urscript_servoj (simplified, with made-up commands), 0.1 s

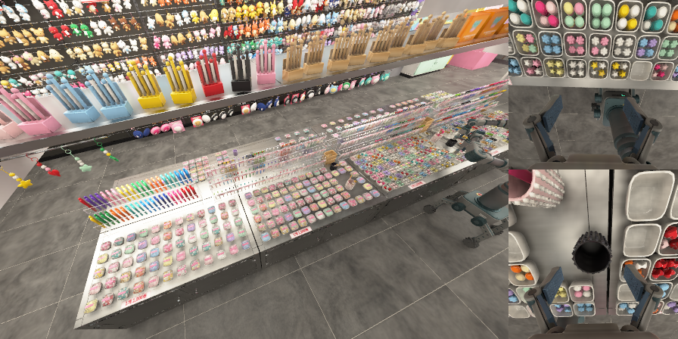R joints 119 30 -114 67 107 -77 34, 668 -233 105, -1 1 -100, -1 -100 -1, 96. L joints 130 57 -97 122 106 -93 65, 448 227 231, 0 0 -100, 0 -100 0, 96. Torso joints 134. Base. Camera -97 2532 1488, 66 -19 -73, -34 -94 -6
right: servoj([2.0698, 0.5254, -1.9981, 1.1764, 1.8669, -1.3383, 0.5865])
right: rq_move(0)
left: servoj([2.2662, 0.9863, -1.6887, 2.1300, 1.8527, -1.6251, 1.1399])
left: rq_move(0)
set_torso([0.134])
set_base([0.000, 0.000, 0.0000])

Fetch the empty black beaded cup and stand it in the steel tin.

right: servoj([2.0247, 0.5087, -1.9950, 1.1415, 1.8493, -1.3100, 0.5746])
left: servoj([2.2672, 0.9869, -1.6881, 2.1316, 1.8534, -1.6255, 1.1408])
set_base([0.000, 0.000, -0.0001])
